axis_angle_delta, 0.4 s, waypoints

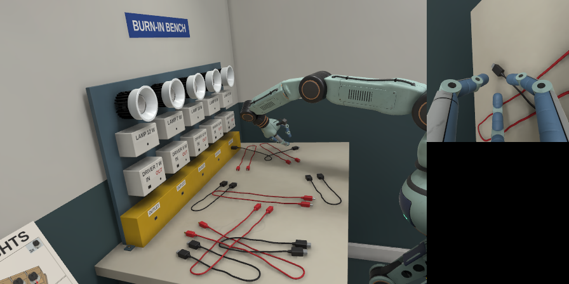R 488 -397 861, -50 -51 -70, 49 50 -71, 34, tips 0 -26 147, 22 12 146, -22 12 146. Base. Camera 194 1047 1298, 41 -87 -27, -91 -39 -13

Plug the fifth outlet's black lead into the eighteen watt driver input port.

position: -2.9 -3.0 -1.5; rotation: -0.08 0.02 1.00 0.5; gripper: 3.4; index: 0.0 0.1 0.0; middle: 0.0 0.0 0.0
